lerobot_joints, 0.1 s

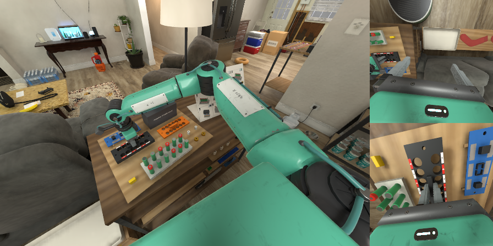R joints 95 13 -107 89 -85 73 -29, 580 20 78, 0 0 -100, 97 24 0, 11. L joints 151 69 -123 123 120 -101 51, 405 352 365, 0 0 -100, 0 100 0, 110. Torso joints 624. Base. Head -28 45. Camera 128 -34 597, 62 -33 -71, -46 -89 0
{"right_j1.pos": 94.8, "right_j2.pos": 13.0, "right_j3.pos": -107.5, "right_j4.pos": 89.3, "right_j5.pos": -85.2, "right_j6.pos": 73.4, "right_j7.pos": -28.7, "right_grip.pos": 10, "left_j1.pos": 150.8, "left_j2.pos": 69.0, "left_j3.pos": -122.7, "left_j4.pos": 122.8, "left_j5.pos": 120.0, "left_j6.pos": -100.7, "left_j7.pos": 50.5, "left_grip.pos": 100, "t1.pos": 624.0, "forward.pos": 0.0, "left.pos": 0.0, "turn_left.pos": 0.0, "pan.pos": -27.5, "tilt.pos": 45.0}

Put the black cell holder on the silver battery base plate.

{"right_j1.pos": 97.3, "right_j2.pos": 18.6, "right_j3.pos": -106.6, "right_j4.pos": 94.6, "right_j5.pos": -84.1, "right_j6.pos": 75.1, "right_j7.pos": -29.0, "right_grip.pos": 0, "left_j1.pos": 150.8, "left_j2.pos": 68.9, "left_j3.pos": -122.7, "left_j4.pos": 122.8, "left_j5.pos": 120.0, "left_j6.pos": -100.6, "left_j7.pos": 50.6, "left_grip.pos": 100, "t1.pos": 624.0, "forward.pos": 0.0, "left.pos": 0.0, "turn_left.pos": 0.0, "pan.pos": -27.4, "tilt.pos": 45.0}
